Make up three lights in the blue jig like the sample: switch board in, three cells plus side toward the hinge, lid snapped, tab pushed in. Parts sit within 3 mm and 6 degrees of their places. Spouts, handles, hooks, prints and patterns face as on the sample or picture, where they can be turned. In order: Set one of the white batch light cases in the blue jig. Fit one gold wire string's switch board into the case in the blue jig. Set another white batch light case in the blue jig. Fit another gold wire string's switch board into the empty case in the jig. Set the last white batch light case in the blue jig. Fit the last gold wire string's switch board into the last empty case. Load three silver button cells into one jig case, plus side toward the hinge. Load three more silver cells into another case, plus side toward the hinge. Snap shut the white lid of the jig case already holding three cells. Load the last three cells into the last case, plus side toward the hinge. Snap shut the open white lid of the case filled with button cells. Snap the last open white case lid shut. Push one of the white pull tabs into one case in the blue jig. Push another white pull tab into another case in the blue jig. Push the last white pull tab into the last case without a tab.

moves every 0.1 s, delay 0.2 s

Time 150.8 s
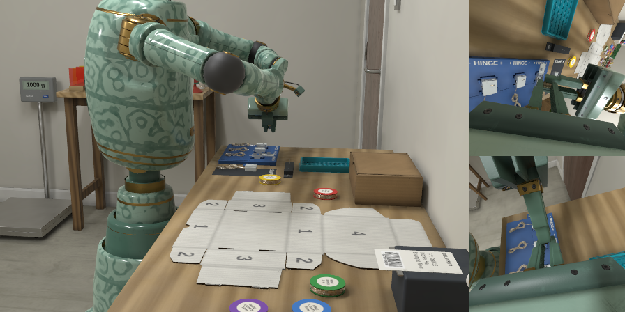C514 R525591680510571570599500486011e493538577 L525588683491572431490430429016e519543791

hold
R499499500500500500510
R499499500500500500508
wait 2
R500501499 L499499501
R499505495e497499497 L500497502
R498507492e495499495 L499497503500498501494
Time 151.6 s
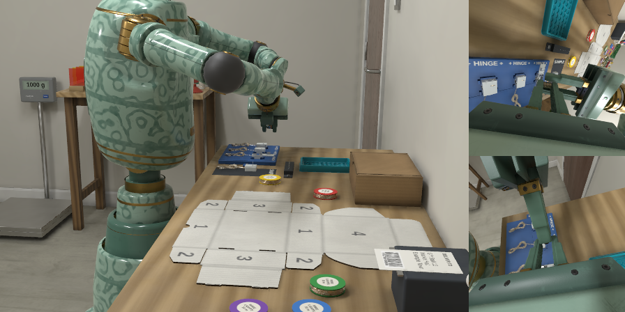C514 R525591680510571570599500486019e493538576 L525588683491572431490430429016e519543791

R498507491500500499500 L498498502501493503500
R497503488499496498500 L497501499502487506500
R496495483499490495500 L496505495503481510500
R495491476498483492500 L493508492504476512504
R493493469497478489500 L493509491506474512500
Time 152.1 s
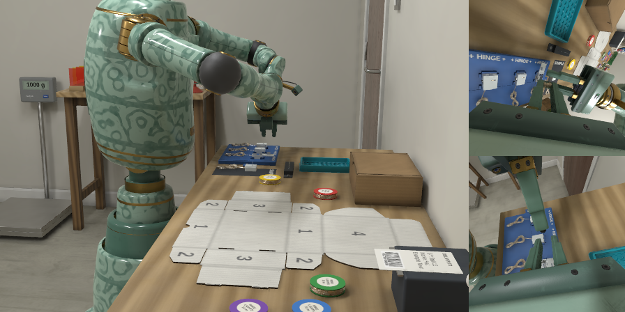C514 R524593675509571570599498490019e489536573 L525588683496573431505431427015e519543791

R492497465495475488500 L493509491507474512500
R492499464494474488500 L493509491508474512500
R493500464492474488500 L493509491510474512500
R493500464491474488500 L493509491511475512500
R492500463489474488500 L493509491512475512500
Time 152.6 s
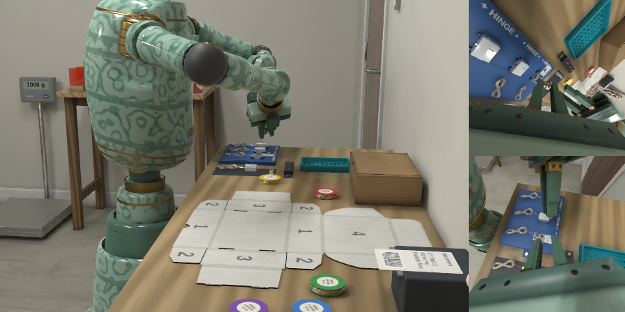C514 R521591658495576565593479532019e481531566 L521593678510581442552446434015e524547780

R492500462488475489500 L493508492514476512500
R492500463487476489500 L493508492515476511500
R493501463486476489500 L493508492516477511500
R493500463484477489500e493481496 L493509491516477511500
R493500462483478489500 L494508491517478511500
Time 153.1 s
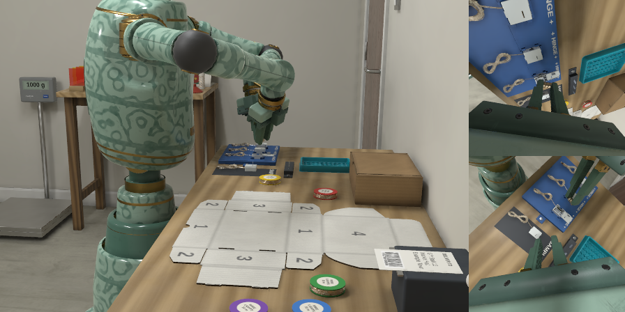C514 R517591639488589544563473573019e477523562 L518598674512594468586474456015e531542758

R492500463482478489500 L494507492517481509500
R493500463481479489500 L495505494514485508500
R494500467482482490500 L496503496510489505500
R495499475486487493500 L498502498505495503500
R497499485491492496500
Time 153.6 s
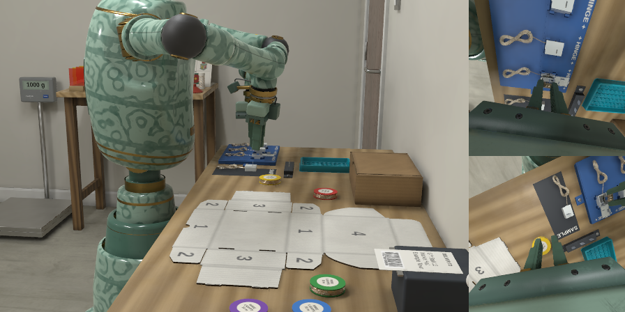C514 R513591619495599512525490596019e471516560 L515602669501600498599498484015e531535738

R499500493495496498500 L500500500500500500500
hold
hold
hold
hold
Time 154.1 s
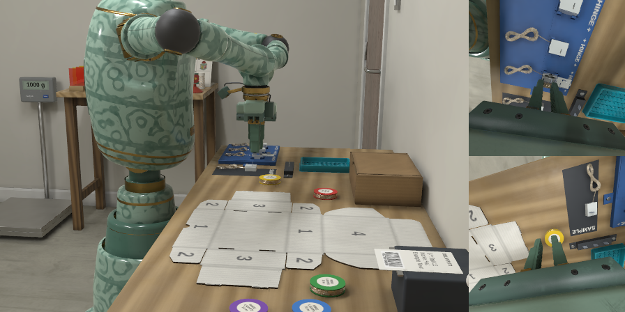C514 R512591614500600500514500599019e470515559 L515602669500600501599500487015e531535737

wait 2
L499501500
L500502500499501500500
L500505500
L500508500
L499509500
L499507500
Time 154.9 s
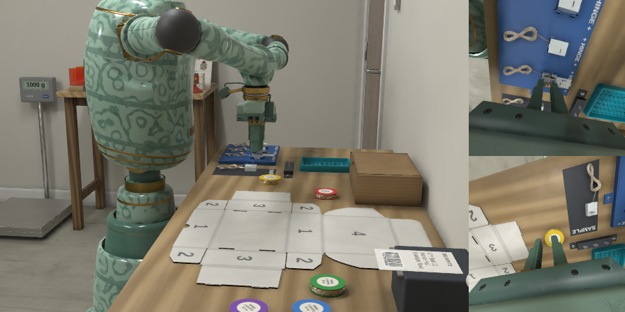C514 R512591614500600500514500599019e470515559 L515604669500600500599500486015e531537738

L500504500
hold
hold
L499500500500501500510
L499500500500501500505
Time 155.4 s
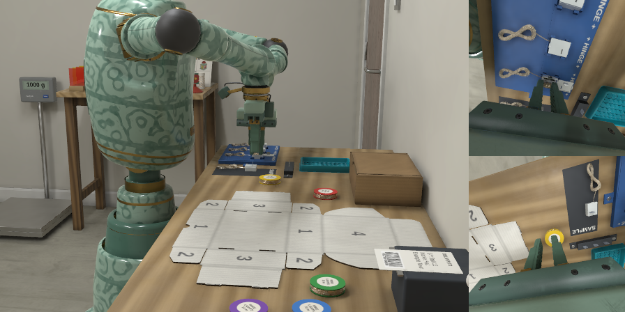C514 R512591614500600500514500599019e470515559 L515607669500600500599500486015e531538738

hold
hold
L500499501
L500498501
L500497500
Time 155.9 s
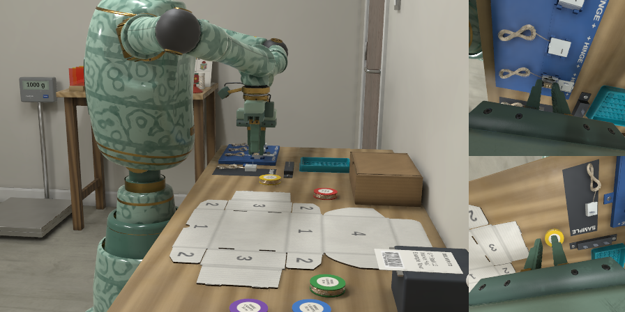C514 R512591614500600500514500599019e470515559 L515607669500600500599500485020e531538738

L500496500
L500496500
hold
hold
L499499500500500500480
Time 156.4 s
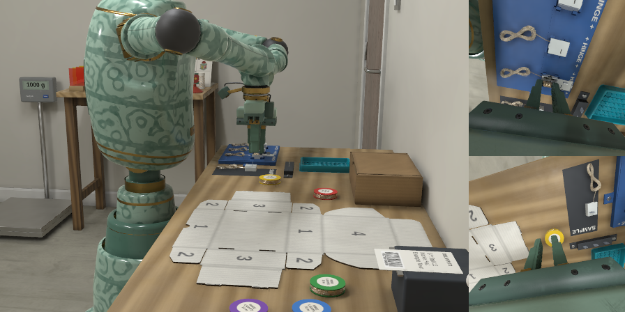C514 R512591614500600500514500599019e470515559 L515605669500600500599500485020e531537738

hold
hold
hold
hold
L500502500
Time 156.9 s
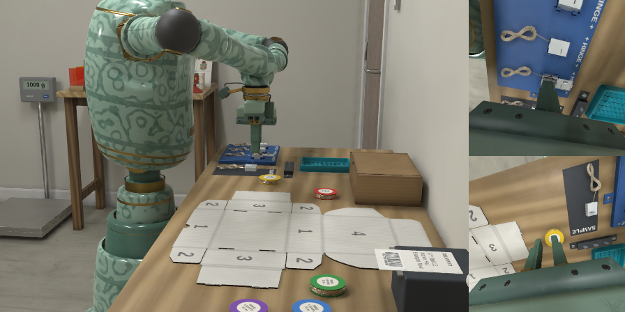C514 R512591614500600500514500599019e470515559 L515605669500600500599500485000e531537738

R500499501 L500504500
R502500505500500501500 L500504501
R504500512501500503481 L500504501
R510501527501500507500
R516502540501500511500 L500500501
R519503549502500513500 L500488506
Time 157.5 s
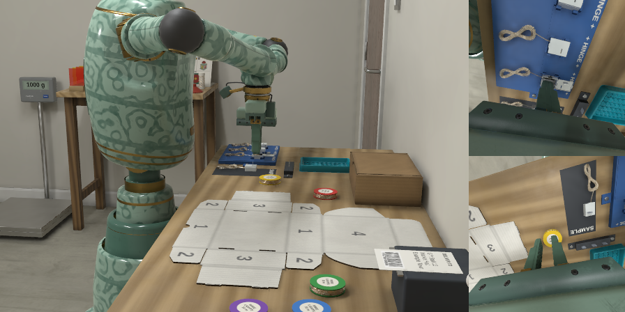C514 R513591617497600501514500599019e477514563 L515606669500600500599500485000e531538738

R520502552503500513500 L502475512e505484512
R520502553503500513500 L504473526e507483527
R520503554503500514500 L508480541500500500540e506486542
R520505554503500514500 L510489552e502491552
R520508552503500513500 L511494555e497495557
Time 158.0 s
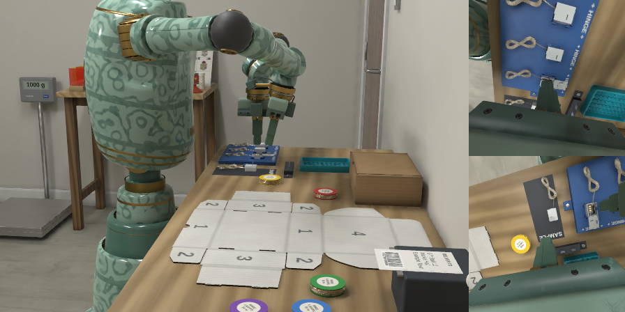C514 R524593643473596503514500599000e504518587 L517598677500600500599500485000e533532749

R516518543502500510500 L510496556e492497558
R512526532502500508500 L511496556e487497558
R507521517 L511496555
R503510505 L511497555
R500502499500500499500 L511496556
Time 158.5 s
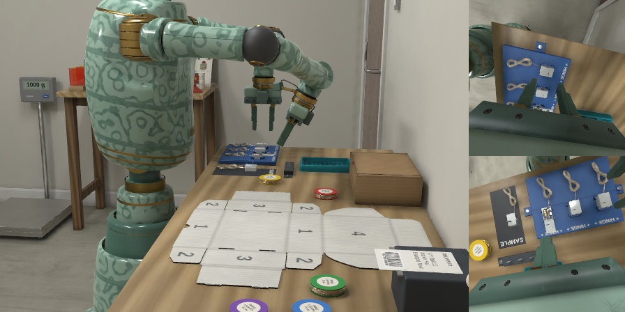C514 R532602666454588507514500599000e515528611 L522595706500600499599500485040e528530780

L511496556
L511497556500500500500
L511497556
R500500500 L511497554
L510497550
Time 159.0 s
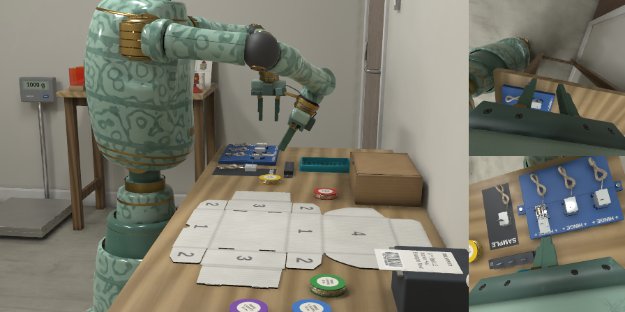C514 R533603666454589507514500599000e514528611 L528593735500600499599500485040e510528807

L507498538
L505498523
L502499510
hold
hold
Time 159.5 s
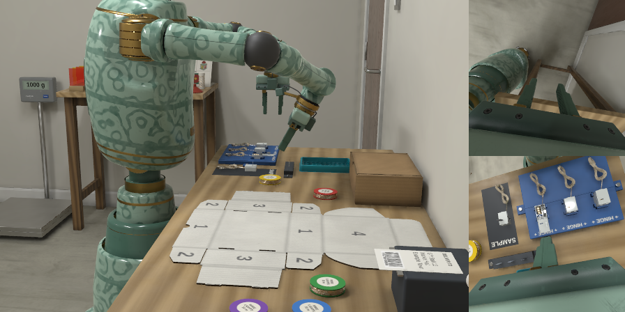C514 R533603666454589507514500599000e514528611 L531591755500600499599500485040e497527817

L500499500
hold
R500502499
R499504499
R496509500
R494512500
R494512500
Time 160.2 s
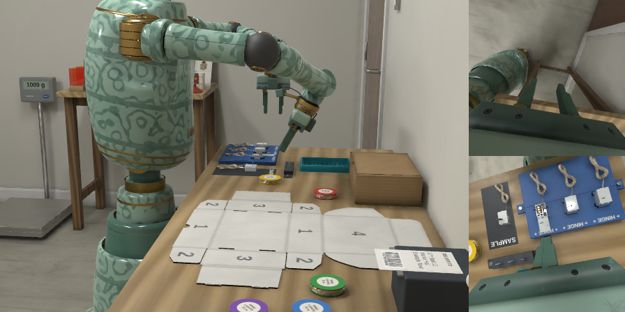C514 R533604666454589507514500599000e514530611 L532591755500600500599500485040e497526817

R495510501
R496506501
hold
R498498500
R498496500
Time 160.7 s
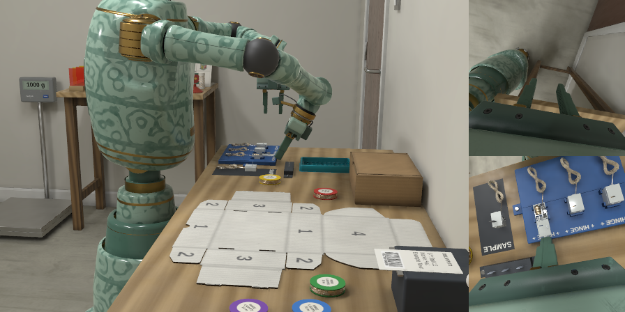C514 R530610666454589507514500599000e514532611 L532591755500600500599500485040e497526817

R498494500
R498492500
R497491500
R496490500
R493490501500500499500
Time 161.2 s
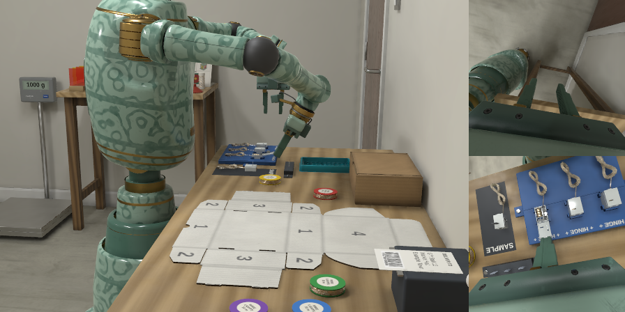C514 R529607666454589507514500599000e514530609 L532591755500600500599500485040e497526817

R491489501499500498500
R489491501499500496500
R488493501499500493500
R487495501498500490500
R487497502498500488500
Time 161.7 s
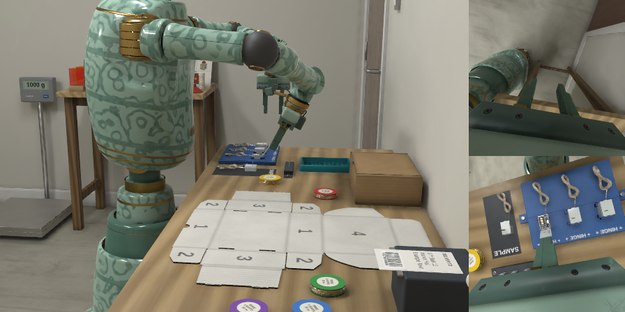C514 R525602667458591506514500599000e513527605 L532591755500600500599500485040e497526817

R487500502498500486500
R487501502498500484500
R487502501498500484500
R487504501498500485500
R489506501498500488500
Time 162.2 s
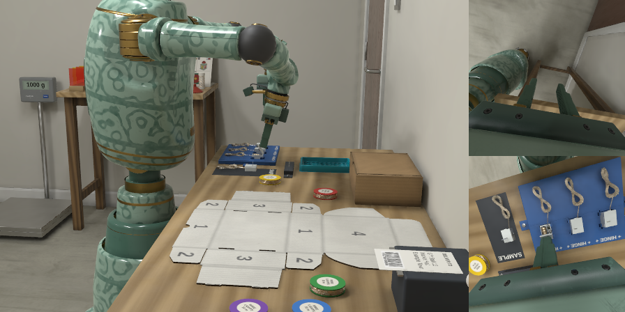C514 R518602668482598502514500599000e511523601 L532591755500600500599500485040e497526817

R492507502499500491500
R496507501499500494500
R499507500
R501507500500500499500
R502509499
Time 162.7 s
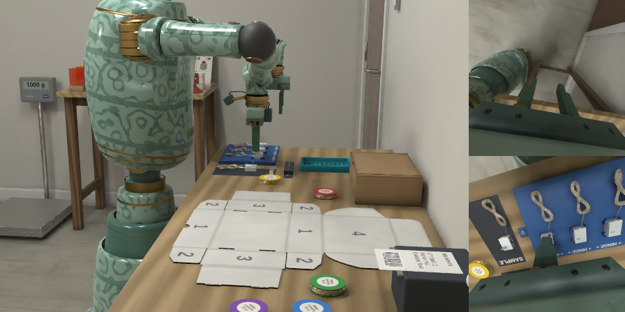C514 R514605668500600500514500599000e512523602 L532591755500600500599500485040e497526817

R503511499
R504511499
hold
hold
hold
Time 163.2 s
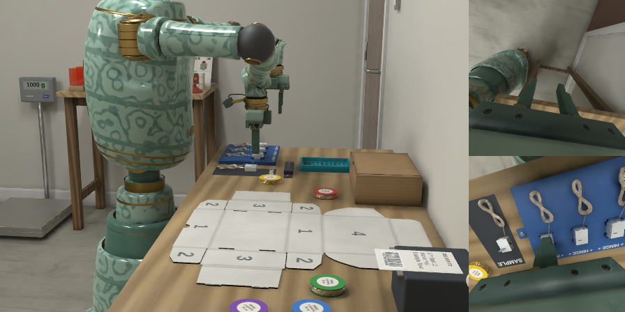C514 R514606668500600500514500599000e512524602 L531591755500600500599500485040e497526817

R503503499
R504493498500502499500
R507481496500508499500
R508474493500515500510
R511482489500524500500
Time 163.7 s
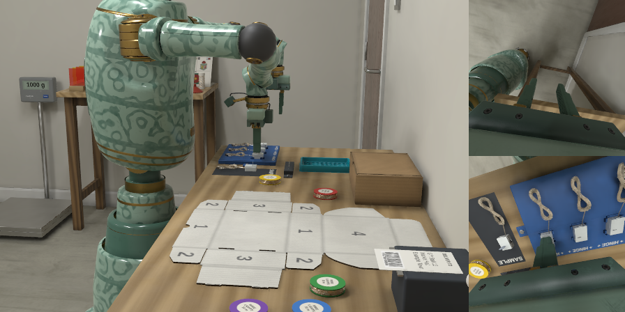C514 R516603668500600500519500598000e511522601 L532592755500600500599500485040e497527817

R515493485500532500500
R517499484500535500500
R517500484500535500500
R516500485500535500500
R516500485500535500500
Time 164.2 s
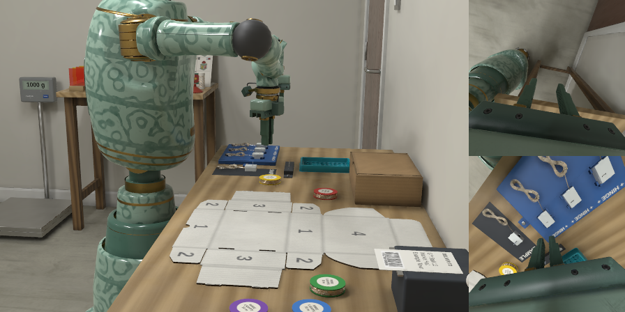C514 R524598660500600500568500573010e508522593 L532591755500600500599500485040e497526817

R517499485500535500500
R517500484500535500500
R516502484500534500500
R515506485500533500500
R512511488500527500500
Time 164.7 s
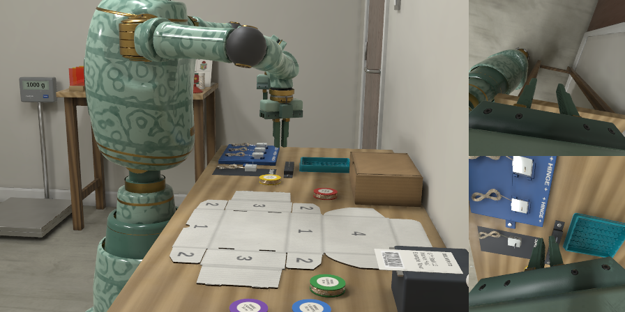C514 R533598652500600500598500517010e505525588 L532591755500600500599500485040e497526817

R510515491500520499500
R505511495500511499500
R501504499500504500500
hold
hold
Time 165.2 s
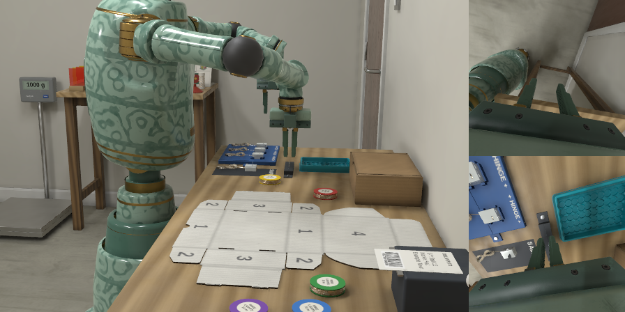C514 R537604648500600500599500486010e503530587 L532591755500600500599500485040e497526817

hold
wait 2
R500501500499500499500
R500503500
R499508501
R499512501
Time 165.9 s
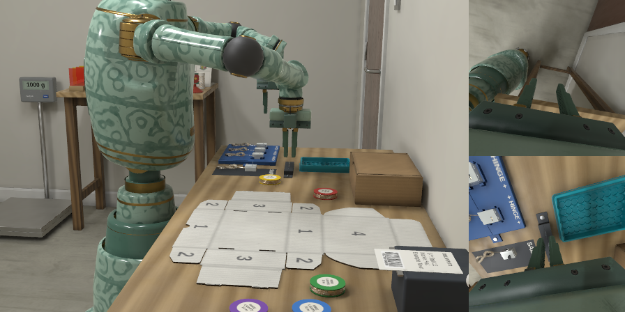C514 R537604648501600499599499486010e504530587 L532591755500600500599500485040e497526817

R500512500500499500500
R500510500
hold
R500502500
hold
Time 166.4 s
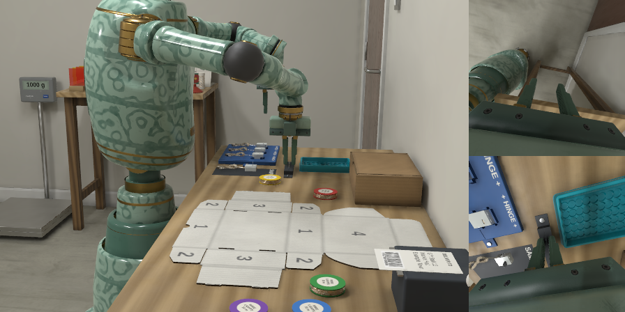C514 R537609648501600499599499487010e504533588 L531591755500600500599500485040e497526817

R500502500500500500490
hold
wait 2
R499501500
R499494500
R498486501
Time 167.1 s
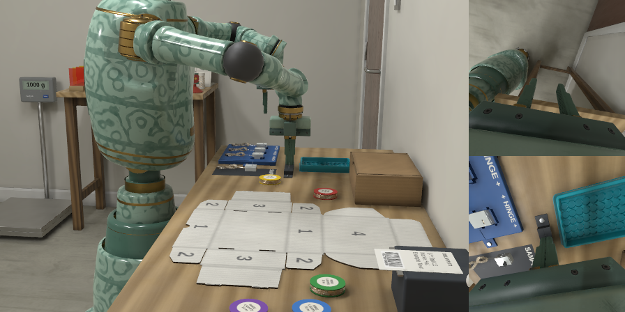C514 R537609648501600500599499487000e504533588 L531591755500600500599500485040e497527817

R493473505
R485468511
R473476521
R464491530
R462504532500501500500
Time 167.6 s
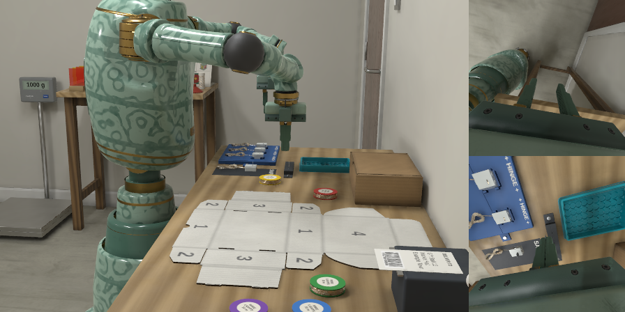C514 R531598653501600500599499487000e504527588 L532591755500600500599500485040e497526817

R466511528
R477511518
R489508508
hold
R499501500
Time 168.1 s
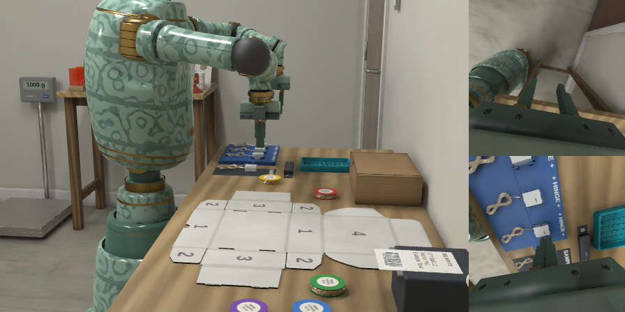C514 R517602665501600499599499486000e508531595 L532591755500600500599500485040e497526817

hold
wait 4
R500501500500500501500
R501503500
R500504500
R500503500
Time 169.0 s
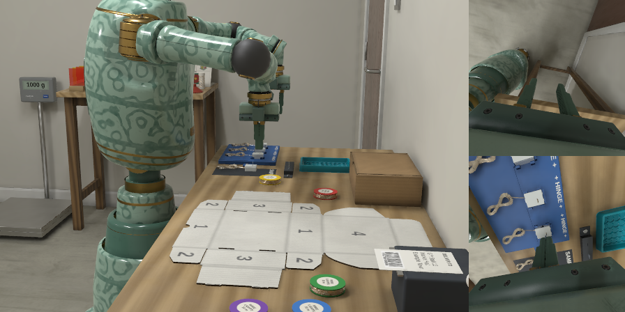C514 R517603665500600500599500486000e508532596 L532591755500600500599500485040e497526817

R500502500
R499502500
hold
R499501500
R500502500501500500500
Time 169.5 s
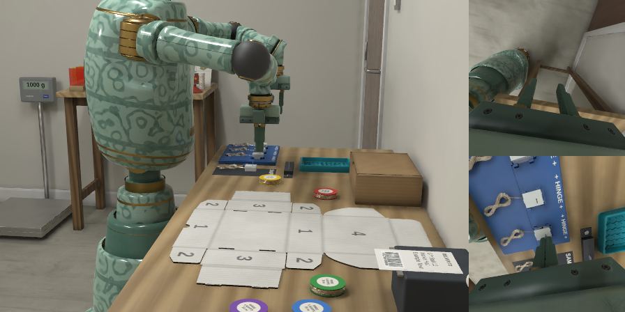C514 R517604665500600500599500486000e508533596 L532591755500600500599500485040e497526817

R500503500
hold
R500501500
hold
hold
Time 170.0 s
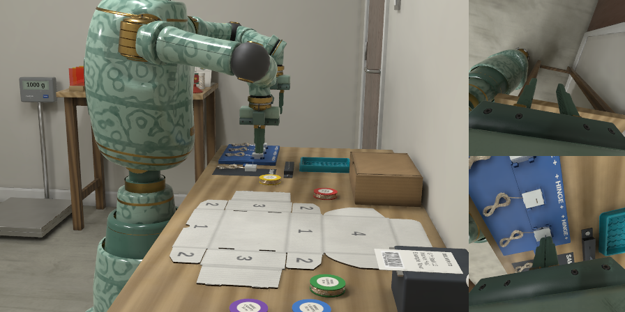C514 R517605665500600501599500486000e508534595 L531591755500600500599500485040e497526817

R500502500
R500504500
R500506500
R500508500
R499507500
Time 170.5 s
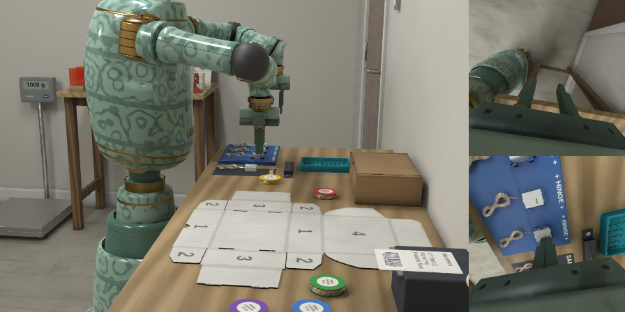C514 R517606665500600501599500486000e508534595 L531591755500600500599500485040e497526817

hold
hold
R499504500
R499501500
R499500500
R499500500500500501510
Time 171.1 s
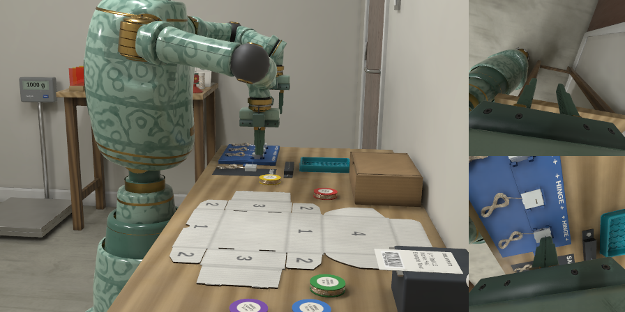C514 R517606665500600501599500486000e508534595 L531591755500600500599500485040e497527817

hold
R500500500
hold
R500498500
R500492499
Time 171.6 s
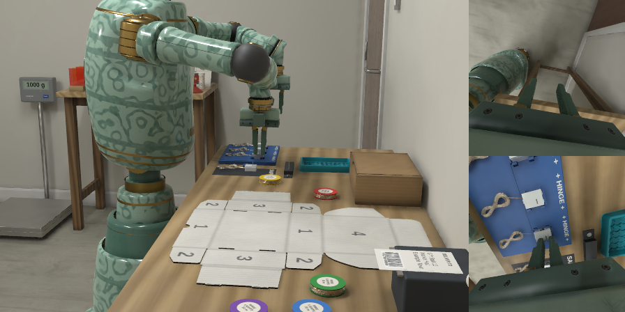C514 R517606665499600501599501486010e508534596 L532591755500600500599500485040e497526817

R502485497
R509481488
R517482478
R526489467499500500500
R531498460
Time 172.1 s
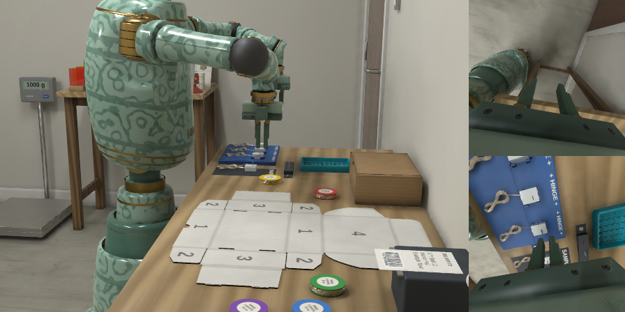C514 R521599660499600501599501486010e506529591 L532591755500600500599500485040e497526817

R532508459500500499500
R528514463
R519513475
R509509488
R503504497
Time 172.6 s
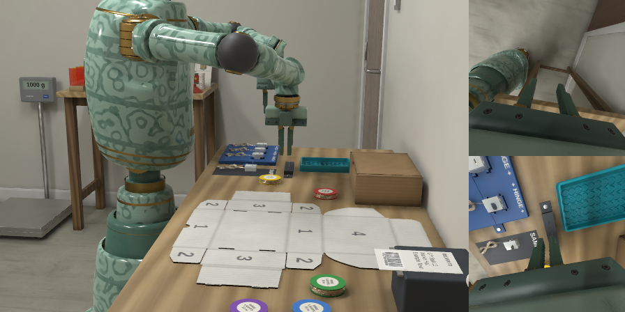C514 R535603641500600500599500486010e500528582 L532591755500600500599500485040e497526817

hold
hold
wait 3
R499501500
R499504500
R499508501
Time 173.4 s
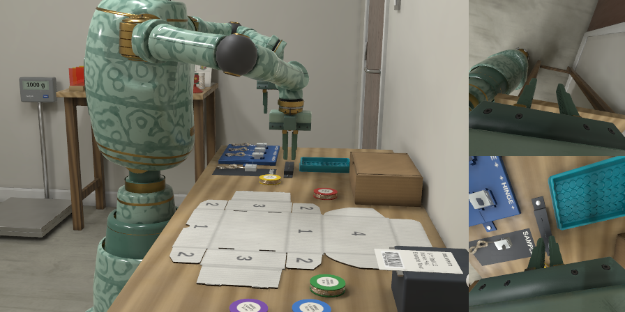C514 R536604641500600500599500486010e500529582 L532591755500600500599500485040e497526817

R500512501
R500512500
R499509500
R499505500
hold
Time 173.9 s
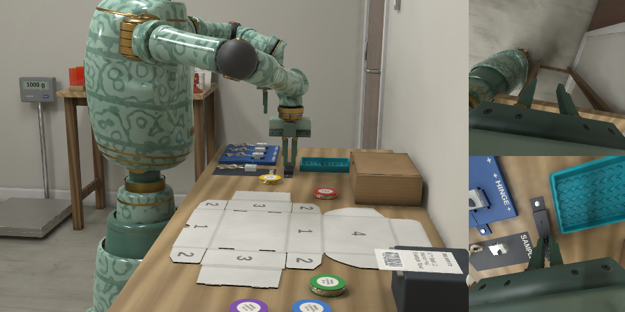C514 R536609641500600500599500486010e500532583 L532591755500600500599500485040e497526817

hold
R500502500500500500490
hold
hold
hold
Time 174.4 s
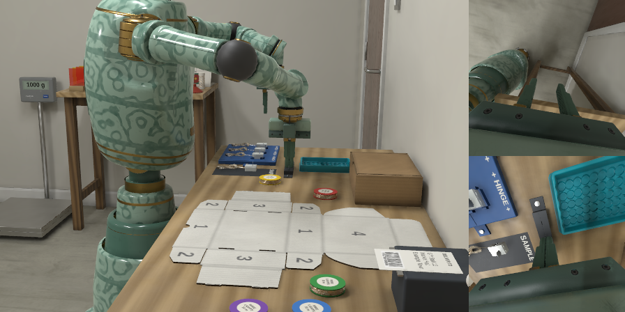C514 R536609641500600500599500486000e500532583 L531591755500600500599500485040e497526817

R500500500
R500494500
R499486501
R496474508
R492468517
R486476531
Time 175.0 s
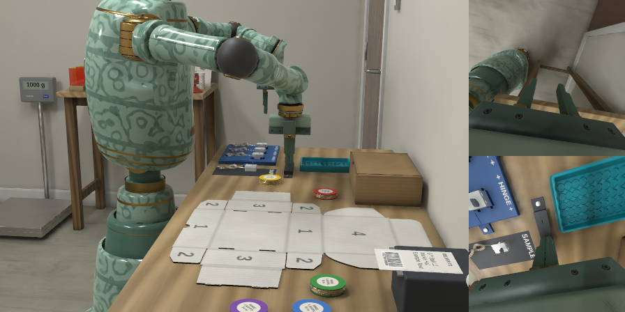C514 R536603642500600500599500486000e500529583 L532591755500600500599500485040e497526817

R481489543
R479497550
R478500552
R478504551
R478507548
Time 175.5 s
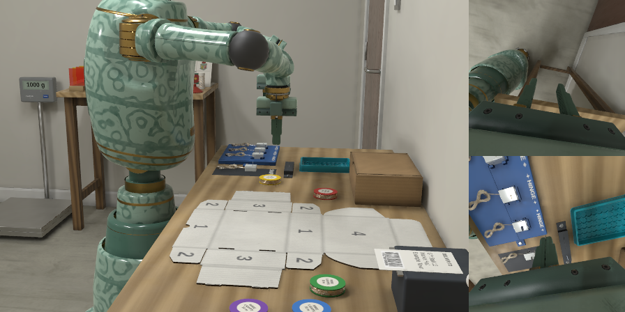C514 R526597664500600500599500486000e509527596 L532591755500600500599500485040e497526817

R484510537
R489511525
R494508512
hold
hold
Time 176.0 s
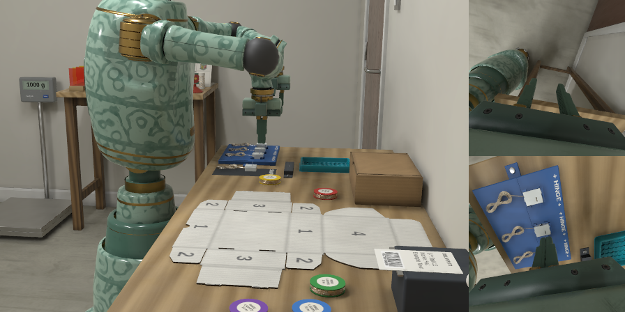C514 R519602681500600500599500486000e514532611 L532591755500600500599500485040e497526817

hold
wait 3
R500501500
R501503500
R501503500
R500502500
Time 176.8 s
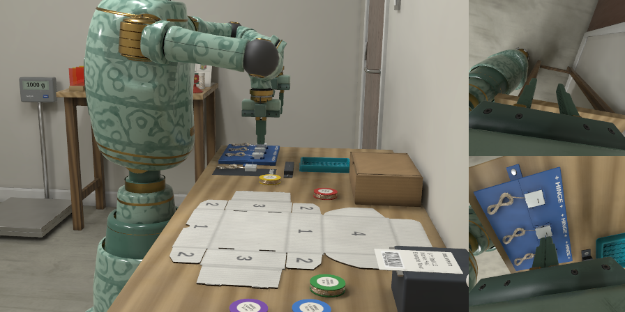C514 R519602681500600500599500486000e514533611 L532591755500600500599500485040e497526817

R500502500
R500502500
R499502500
hold
R499502500
